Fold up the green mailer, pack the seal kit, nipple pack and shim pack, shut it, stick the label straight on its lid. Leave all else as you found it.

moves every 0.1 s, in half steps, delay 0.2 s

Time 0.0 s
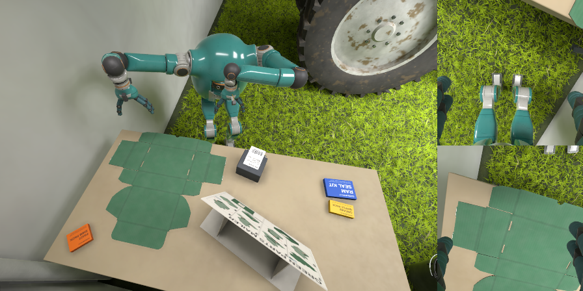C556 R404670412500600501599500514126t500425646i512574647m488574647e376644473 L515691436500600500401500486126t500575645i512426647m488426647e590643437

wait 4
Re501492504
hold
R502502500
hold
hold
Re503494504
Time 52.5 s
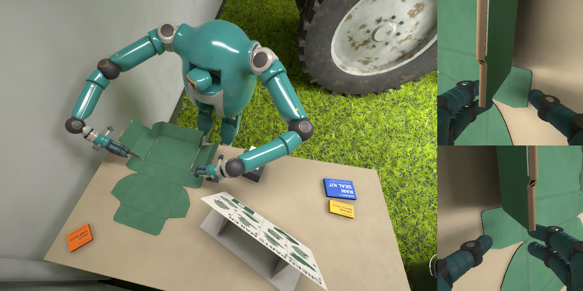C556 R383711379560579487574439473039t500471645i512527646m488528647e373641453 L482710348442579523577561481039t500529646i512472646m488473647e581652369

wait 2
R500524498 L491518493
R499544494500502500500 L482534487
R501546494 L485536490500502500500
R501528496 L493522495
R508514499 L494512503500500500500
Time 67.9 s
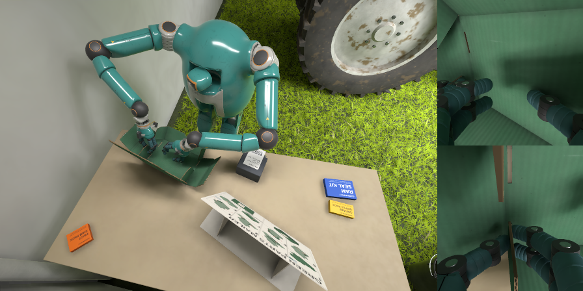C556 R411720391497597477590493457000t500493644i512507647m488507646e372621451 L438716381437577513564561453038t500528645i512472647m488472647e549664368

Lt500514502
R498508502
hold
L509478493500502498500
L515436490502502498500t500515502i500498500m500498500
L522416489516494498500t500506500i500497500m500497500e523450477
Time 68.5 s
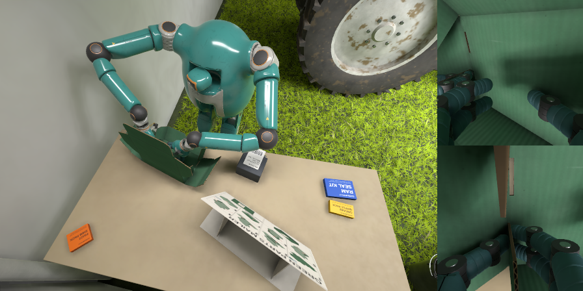C556 R411721391498598480590493456000t500493644i512507646m488507646e372621450 L438716381437577513564561453039t500528645i512472647m488472647e549664368

L530428488533482494500t500494499
L538444487548472490500t500491499
L540454485556466489500t500492499
L543460483558464488500
L543462483560464488500
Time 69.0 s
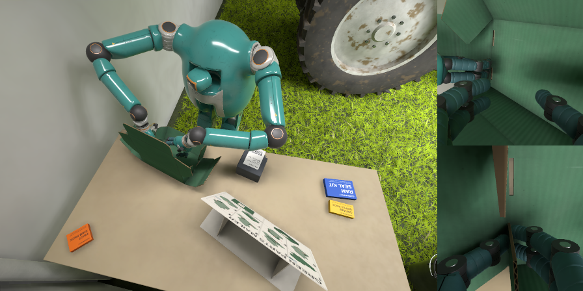C556 R411721391498598480590492456000t500493644i512507646m488507646e372621450 L447698378439575525573566481048t500534646i512470647m488470647e559654364

L541466483560462488500
L537470483560462490500
L533478482560464490500
L531488480560464488500
L525496479560464488500e530510514
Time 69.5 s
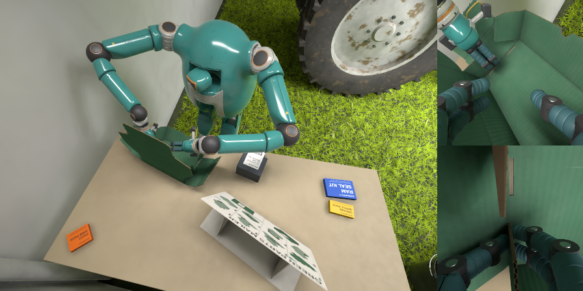C556 R411721391498598480590492456000t500493644i512507646m488507646e372621450 L456688374435564540576554537045t500532645i512470647m488470647e568654365

L521504479560464490500e526512516
L517510478560464490500
L517514478560464490500
L515522482552468491500
L510532485539476493500
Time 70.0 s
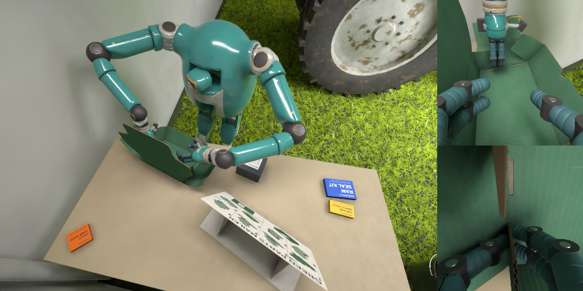C556 R411721391498598480590493456000t500493644i512507646m488507646e372621450 L463687368425545548558512580045t500532645i512470647m488470647e576657370

Rt500515493i500483491m500486494 L505542491525486495500
L503550496510494497500
L500548500
L500540502
L500526502
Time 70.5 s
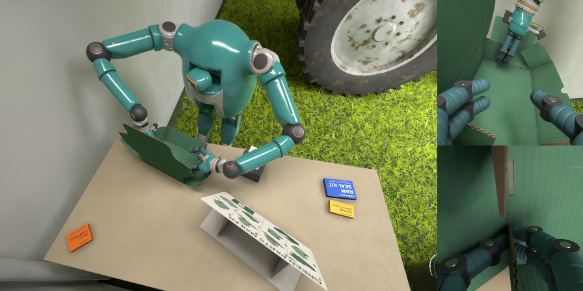C556 R411721391498598480590493456000t500493644i512507646m488507646e372621450 L465696365418534546542481589045t500532645i512470647m488470647e578664374

hold
hold
R500504502t500513494i500485492m500487495 Lm500498500
R502502500t500506498i500493497m500494498
R504498499t500499500i500501500m500501500 Lm500497500
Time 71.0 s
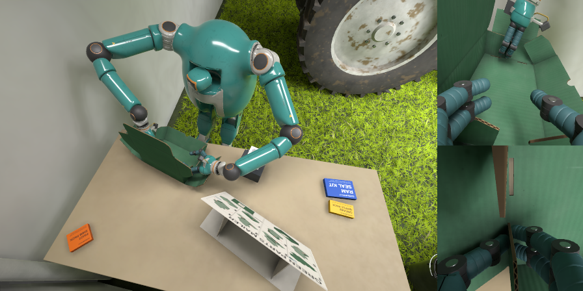C556 R411721391498598480590493456000t500493644i512507646m488507646e372621450 L465700365418534545542483589044t500532645i512470647m488471647e577667376

R504490497
R503460496t500499499i500502500m500502500 Lm500496500
R502428498t500499499i500503500m500503500
R503418506t500496500i500507500m500506500 Lm500495501
R504426515502500498500t500496500i500505500
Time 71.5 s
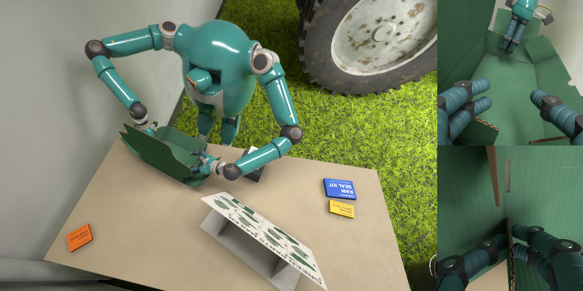C556 R412712391498598481590493456003t500489645i512509647m488509646e372616452 L465700365418535545542483589044t500532645i512470647m488471646e578667375

R508444533503502494500t500490500i500510500m500510500
R515462552503502490500t500492501e484470542
R519480569504502488500m500507501e483478548 Lm500495501
R520490573506502489500
R514496546503500492500t500499500m500502500
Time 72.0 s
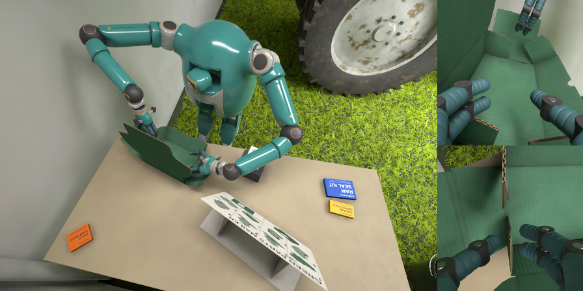C556 R415699400503598482589489455023t500480645i512520647m488519646e369608459 L465700365418535545542483589045t500532645i512470647m488470647e577667375

Rt500499500
Lm500496500
R498500498
R498504500t500502500i500497500m500497500
R500526500500502498500t500504499i500497499
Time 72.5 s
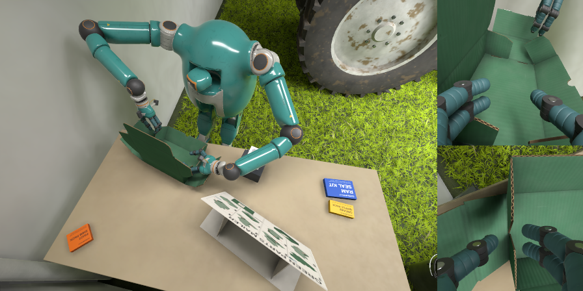C556 R417698408507598484588486455026t500478646i512521647m488521646e367606466 L465700365418535545542483589045t500532645i512470647m488470647e578667375

R502550498499502496500t500503500i500497500
R504550499500500500500t500505500i500495500m500495500
R506536497503500504500
R509524493505502509500t500505500i500495500m500495500
R509514493506502513500t500502499i500498499m500499499 Lm500495501
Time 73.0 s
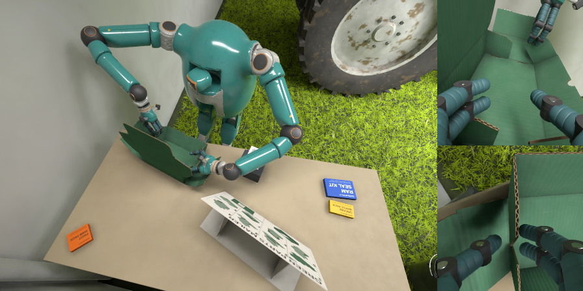C556 R418707408508598484588486454017t500483645i512517647m488517646e367611464 L465700365418535545542483589045t500532645i512470647m488470647e578667375

Rt500509497i500493498m500494498
R501502496t500502500i500499500m500499500
Rt500506498i500495499m500495499
Rt500501501i500498501m500498501 Lm500495500
R500500500t500502501i500497501m500497501
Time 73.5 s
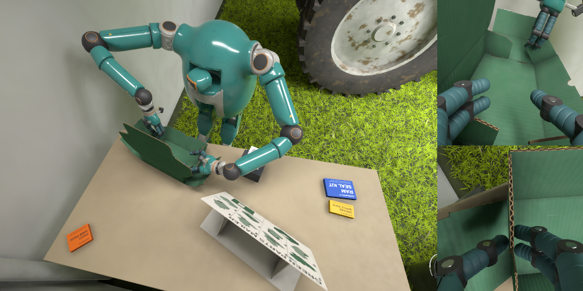C556 R419709407501599487588493453004t500490644i512511646m488511646e369613457 L465700365418535545542483589045t500532645i512470647m488470647e578667375

Rt500496502i500502501m500498501
Rm500496500
Rm500495500
Rt500504499i500497499m500498499
Rt500512495i500491497m500495497
Rt500501500i500495500m500500501
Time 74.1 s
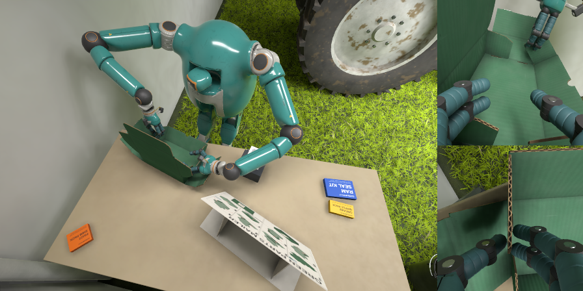C556 R420709408501599487588493453004t500487646i512511647m488507646e369613457 L465700365418535545542483589045t500532645i512470647m488470647e578667375

Rt500499500i500501500m500501500
Rt500507497i500496498m500494498
Rt500515493i500491496m500489495
Rt500518490i500487494m500486493
Rt500517491
R495506491511500495500m500486493
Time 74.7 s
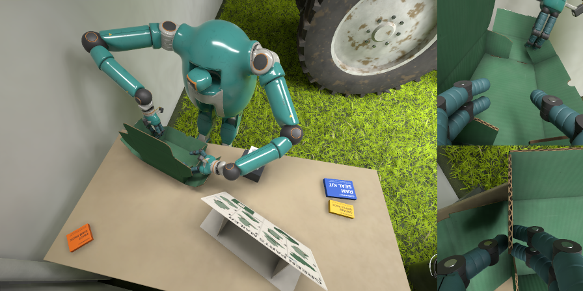C556 R420709408501599487588493453000t500492645i512507646m488506646e369613457 L465700365418535545542483589045t500532645i512470647m488470647e578667375

R489518480528500488500
R484528470535500482500 Lm500495501
R484534468533500482500 L500510498
R486540472524500485500
R485544476513500492500e516534470
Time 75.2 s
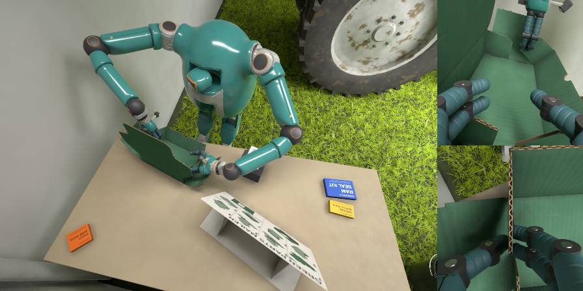C556 R417713403511599506587493452000t500492644i512507645m488506646e371615453 L465700365418535545542483589045t500532645i512470647m488469647e577667375

R488538484
R495522491
hold
hold
hold
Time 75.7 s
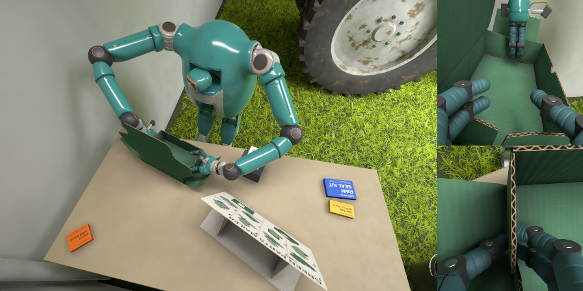C556 R415720399517597515587493451000t500492644i512507645m488506646e375623446 L465700365418535545542483589045t500532645i512470647m488469647e578667375

L502512500493500505500
L504514501483500510500
L506514503476502513500m500496500e515508512
Rt500515492m500485492 L506514501476502513500
L504512501478500513500
L504512503480500511500m500499500
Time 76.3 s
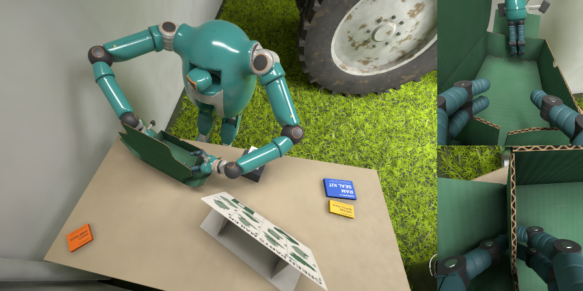C556 R415720399517598515587493451000t500492644i512507645m488506646e375623446 L466702365415534541543500590046t500532645i512470647m488467647e581669378

L501514504487500506500m500501500
Rt500512495i500491497m500488494 L497516506494500503500m500502500
R500502500t500504498i500497499m500496498 Lt500497500i500502500
R502496498t500499500i500501500m500501500 L500514502t500495499i500505499m500505499
R506494497t500498500i500502500m500502500 Li500504499
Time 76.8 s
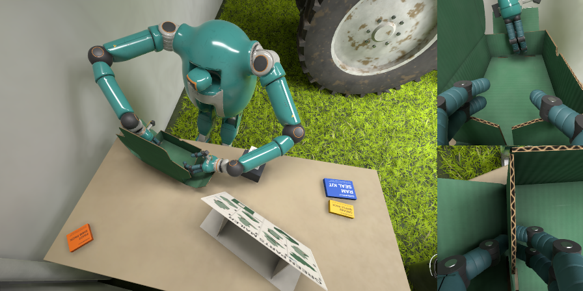C556 R415720399516598515587493451000t500492644i512507645m488506646e375623446 L466703366413533536543514589046t500531645i512470647m488465647e582671380

R506486497t500501500i500500499m500500499 Lt500499500i500501500
R504454499t500500499i500501500m500501500 Lt500502500
R500418500t500494499i500506500m500508500 Li500498500
R500404500t500488500i500510501m500514500 Lt500503501m500501500
R502410500t500490501i500509501m500511500e498448516 Lt500503501
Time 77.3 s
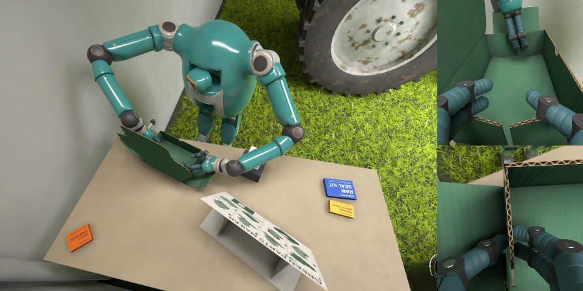C556 R416715399516598514587493451002t500490645i512509645m488508646e374620447 L466704366413533536543515589039t500526644i512473646m488468646e582671380

R500446500t500495501i500506501m500505500 Li500499500
hold
R500502500
Ri500501500 Lt500503500
hold
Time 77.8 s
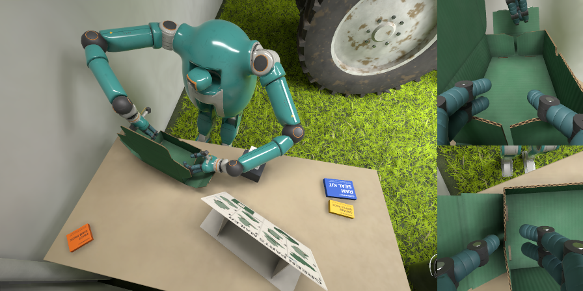C556 R416697399516598514587493451023t500479645i512519646m488520646e373610451 L466704366413533536542514589041t500528645i512471646m488469646e582671380

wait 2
R498502498 Lt500502501
Li500499501
hold
Li500499500
hold
R482488514490500497500t500495500i500505500m500505500
R450466540473500492500
R426450559459500488500
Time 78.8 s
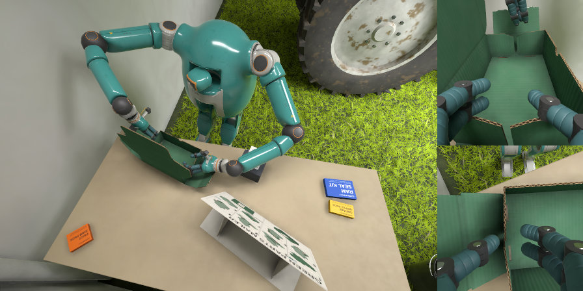C556 R416697399516598514587492451024t500479645i512520646m488520646e372609453 L466704365413533536542514589042t500529645i512470646m488469646e582671380

R419446564455500486500
R419452562458500484500
R422462558458498482500
R431488549462496479500
R441524536468496471500
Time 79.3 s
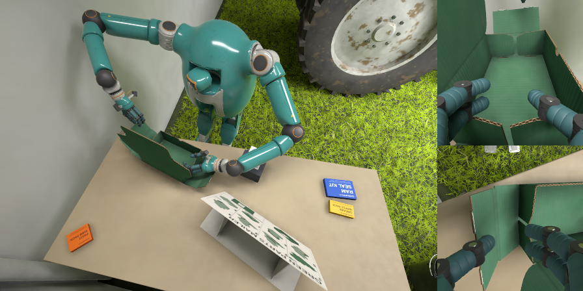C556 R396684413528593477584465459033t500474645i512524646m488525646e364604500 L466703365413533536542514589043t500529645i512470646m488469646e582671380

R448550523470494468500
R460568513470490466500
R475580507473490464500t500497500i500503500m500503500e483568478
R497572494474490466500t500490500i500510500m500510500e484588482
R519554482477492473500m500509500e491596491
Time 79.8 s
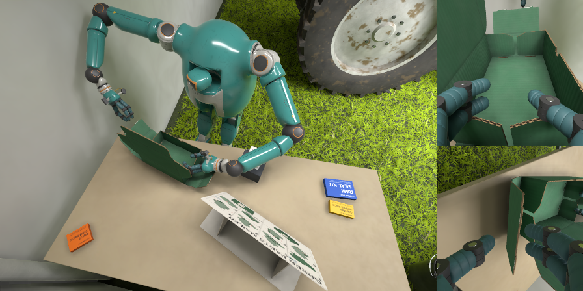C556 R383694421554571455571433478034t500474645i512525646m488525646e364613508 L466703366413533536542514589042t500529645i512470646m488469646e582671380

R533536478483494478500e498590498
R546516476488494482500e502570500
R554496471492496485500t500495500i500506500m500506500e502548498
R559488468496502485500t500493500i500507500m500507500e504544503
R561490470498506482500m500507500e507548507
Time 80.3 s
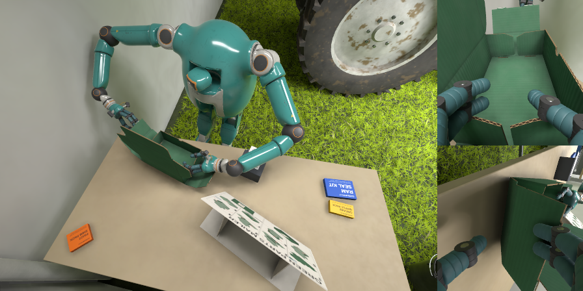C556 R389704417570550448555417494052t500465645i512534646m488534647e363632506 L466703366413533536542514589043t500529645i512470646m488468646e582671381

R558494471499512480500m500505500e511552510
R558496473501516478500i500502500m500502500e514552514
R558502477505518480500e514550516
R555502479508518487500i500502500e511536512
R549504480512516502500i500502500e502506500
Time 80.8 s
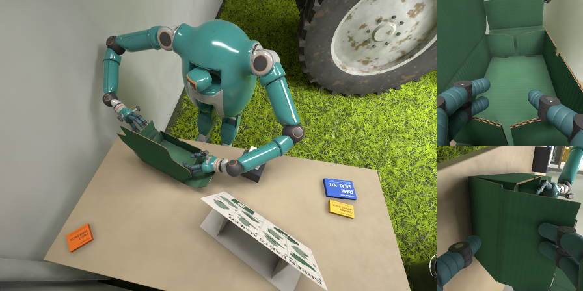C556 R405702409573536442539408492066t500458645i512540646m488541647e365645508 L466703365413533536542515589043t500529645i512470646m488469646e582671380

R541500481514512516500e490474483
R530502484515506526500e482448467
R524506487516504530500e478432451
R517502490516504530500t500502500i500499500m500499500e481424443
R513506494515502524500t500506500i500496500m500496500
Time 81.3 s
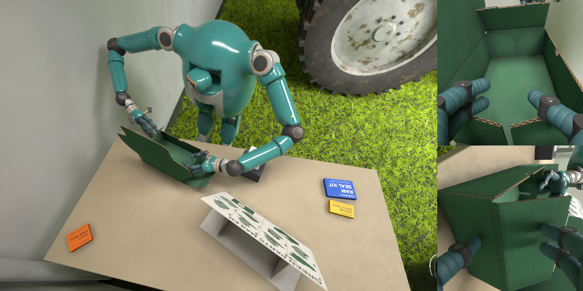C556 R417703404563546437542412478067t500458645i512542646m488541647e364644506 L466704366413533536542514589042t500529645i512470646m488469646e582671380

R509504495511502522500t500510500i500492500m500492500
R509506495511500522500t500507500i500494500m500495500
R511506495511500520500i500494500m500496500
R515512494516500528500m500499500e502520472
R517518490521502541500i500497500
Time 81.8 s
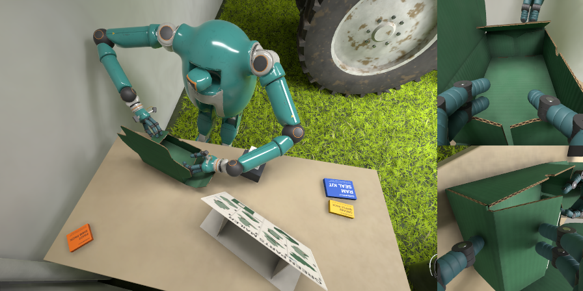C556 R420704402549566443561428468059t500462645i512539646m488536647e361626492 L466704366413533536542514589042t500529645i512470646m488469646e582671380

R514518488517504539500t500505500i500497500m500499500
R510514489512504528500
R505514493509502521500
R505514495510500519500
R505516495510500519500
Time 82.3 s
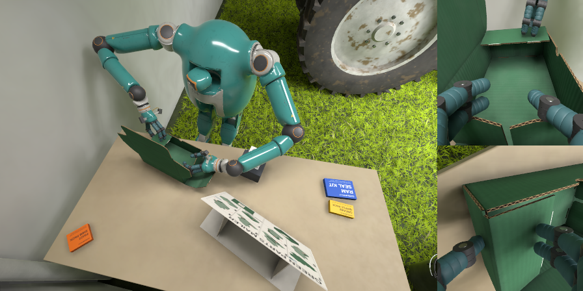C556 R422707401525585453578454458055t500463645i512536646m488534647e362631482 L466704366413533536542514589043t500529645i512470646m488469646e582671380

R504516497510500519500
R502516498510502519500
R502516498510502519500t500503499
R500518500509500521500t500506499i500495500m500496499
R498518502509502521500
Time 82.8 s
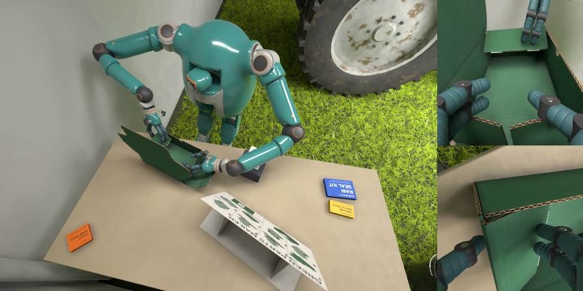C556 R423710400509591460585472455053t500465645i512536646m488534647e364634472 L466704366413533536542514589043t500529645i512470646m488469646e582671380

R498520502511502520500i500494500
R496520501511502520500t500504500i500494500m500497500
R496520501509504521500t500504500m500497500
R496518501509506523500t500504500i500496500m500496500
R496518501511506522500t500504500i500496500
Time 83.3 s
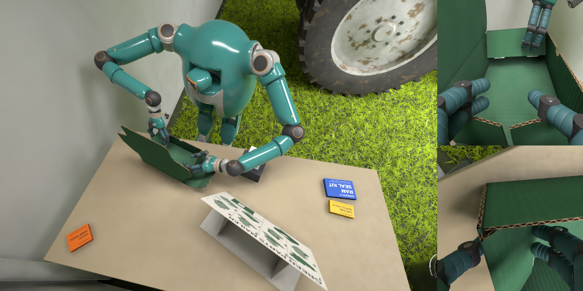C556 R422714401491594468588492452044t500470645i512531646m488530646e368638461 L466704366413533536542514589043t500529645i512470646m488469646e582671380

R494518501511504522500t500504499i500496499m500497500
R496516501506502515500t500504499i500496499m500497500
R498508500503502506500i500496500m500497500
Rt500502500i500496500
Rm500498500
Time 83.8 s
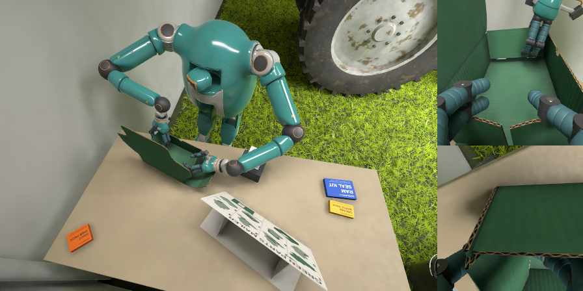C556 R421718402473593476585512449033t500476644i512527645m488526646e374642451 L466704365413533536542514589043t500529645i512470646m488469646e582671380

hold
hold
R496502503495496491500e485490520
R493500505489490478500
R493500507484488470500t500503500i500495500m500497500
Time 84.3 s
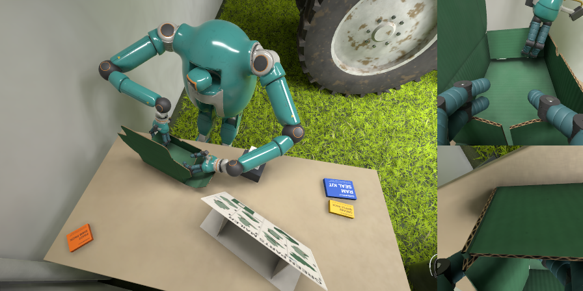C556 R421718402473593476585512449031t500477644i512526646m488524646e375642450 L466704366413533536542514589043t500529645i512470646m488469646e582671380

R493498507484486468500
R493498507484486470500i500494499
R491498507484486470500t500504499i500492498m500495499
R491498507484488470500t500505499i500491498m500494499
R491496505484488470500i500491498m500494498
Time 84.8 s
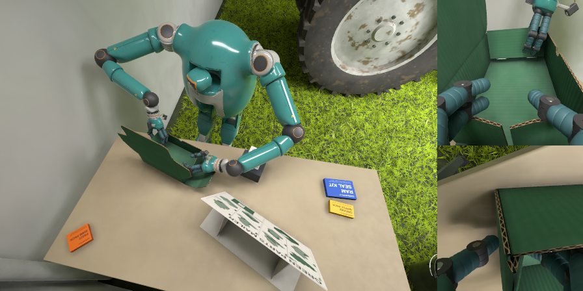C556 R420718403501592461590482459028t500479644i512526647m488523646e366638468 L466704365413533536542514589043t500529645i512470646m488469646e582671380

R491496505486488472500t500505499i500490498m500493498
R489496505485488474500t500506498i500490498m500492498
R489496505489492480500t500507498i500489498m500492498
Rt500508498i500488497m500491498
Rt500508497i500487496m500489497
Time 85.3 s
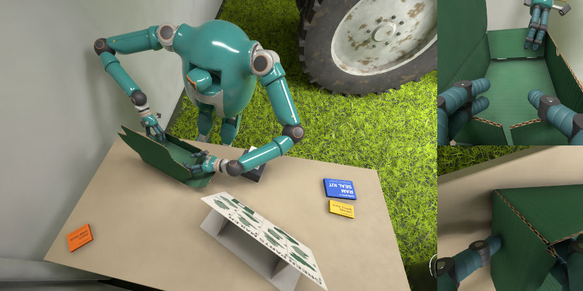C556 R419717404528583451585456473024t500482644i512525647m488522646e362634483 L466704366413533536542514589043t500529645i512470646m488469646e582671380

Rt500508497i500486496
Rt500509496m500488496
Rt500510496i500486495
R498500502501502504500i500486495m500488496
R502502498510508519500
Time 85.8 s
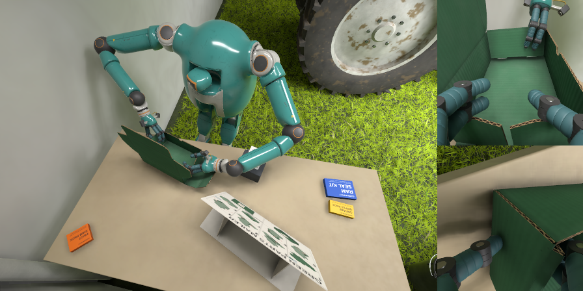C556 R419717404529582450585454474021t500484643i512523647m488521646e362633485 L466704366413533536542514589043t500529645i512470646m488469646e582671380

R504504497518514533500t500511496i500485495m500487496
R505502495521516539500t500514495i500484495m500486495
R503506492521516541500t500515494e524520408
R503508490521518541500t500516493
R506508489521518541500t500517493i500489497m500490497
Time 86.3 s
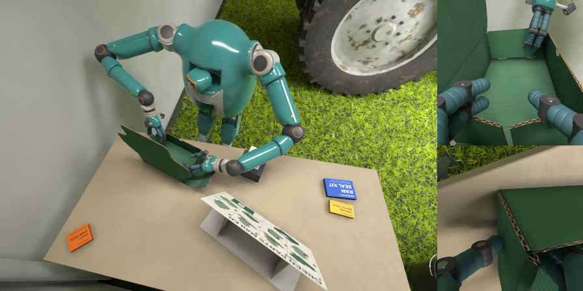C556 R419718404504592460590479461014t500485644i512517645m488515644e364637475 L466704366413533536542514589043t500529645i512470646m488469646e582671380

R508510489523518539500t500517492m500490497
R508508489518514531500t500518492
R505504495503502506500t500519491i500492498
R502502498490492483500t500521490m500492498
R500500502486488472500t500523488i500491497m500491497
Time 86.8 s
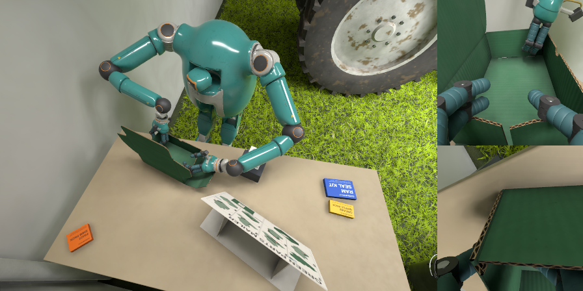C556 R420719402469592478584516448008t500486644i512511643m488510643e375642451 L466704366413533536542514589043t500529645i512470646m488469646e582671380

R500498502486486470500
R502496502486486470500t500521489i500489496m500488496
R504496501484486470500
R502496500484486470500t500519490i500487495m500486495
R500494500484488470500
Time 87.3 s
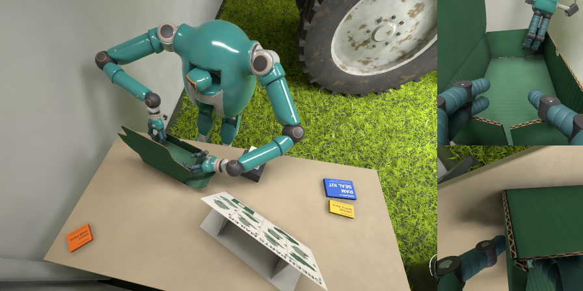C556 R419718403494593465589489456005t500490643i512512645m488512645e367639465 L466704365413533536543515589043t500529645i512470646m488469646e582671380

R500494502486488472500
R498496502485488474500t500516492i500486494m500484493
R497498504485488474500
R496498503487490476500t500513494i500486494m500485493
R496496501492494485500t500515492i500485493m500484492
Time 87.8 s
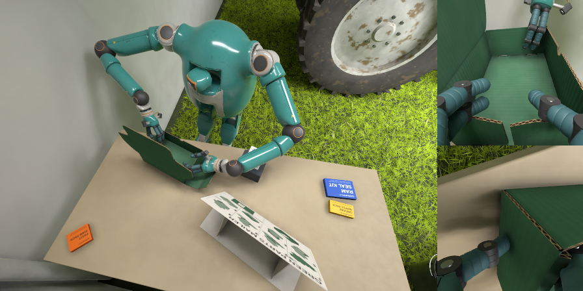C556 R419717404521586453587462469004t500492642i512513646m488513646e362635482 L466704365413534536543515589043t500529645i512470646m488469646e582671380

Rt500517491
hold
hold
R502498500500500502500 L497472504502500498500
R502498500501502506500 L489434507506498497500t500497500i500504500
R504498501503502508500 L462424511517490494500t500491498i500509499m500505500
